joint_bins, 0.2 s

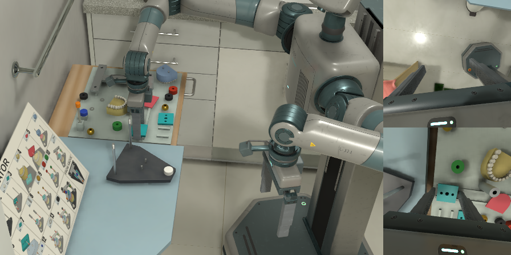R joints 93 32 -100 102 -90 81 -94, 600 -136 6, 0 0 -100, -27 -96 0, 68. L joints 18 114 1 123 120 -93 30, 355 487 254, 0 0 -100, 0 -100 0, 128. Torso joints 607. Base. Camera 757 1380 1319, -16 -74 -65, -98 19 3

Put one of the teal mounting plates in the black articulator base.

128 128 128 127 128 128 127 56 128 128 128 128 128 128 128 255 128 128 128 128
